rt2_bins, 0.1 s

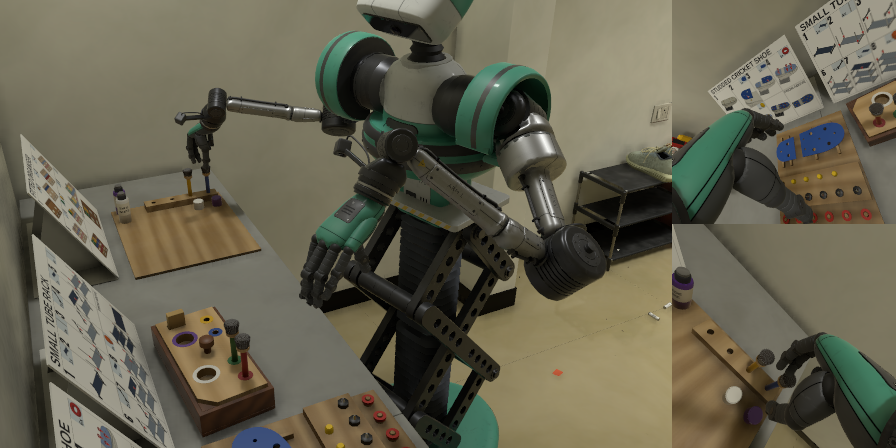R 172 -711 147, 0 0 -100, -3 -100 0, 41, tips 15 19 125, 24 75 125, 6 75 125, -10 40 66, -21 39 60. L 456 229 314, 0 0 -100, -100 0 0, 96, tips 15 12 123, 21 -106 124, 4 -106 125, -13 -107 122, -28 -104 102. Base. Camera 995 864 844, -57 -68 -46, -76 65 -1

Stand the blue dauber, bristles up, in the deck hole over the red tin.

0 122 122 126 128 128 123 147 128 128 128 128 128 128 128 128 128 128 128 128 128 128 128 128 128 128 128 128 128 0 128 128 128 128 128 128 128 128 128 128 128 128 128 128 128 128 128 128
